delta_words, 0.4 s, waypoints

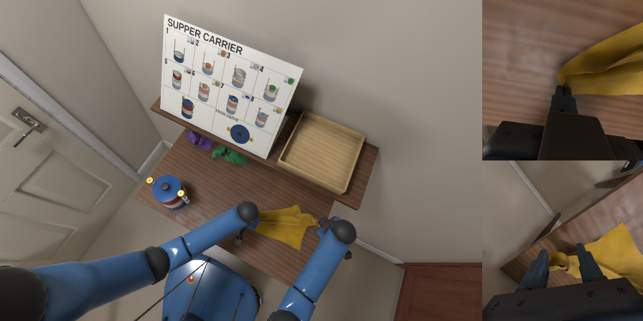R 341 957 123, 8 98 17, -80 17 -57, 47. L 37 1005 151, 2 100 0, 87 -1 -50, 2. Base. Camera 1037, 2 92 40, 100 -2 0

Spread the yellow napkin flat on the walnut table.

R left 12 down 7 near 2 tipnear 2 ccw 13 tipright 2 close 4 L left 25 up 24 away 10 tipnear 1 ccw 7 tipright 3 close 2 B500500500
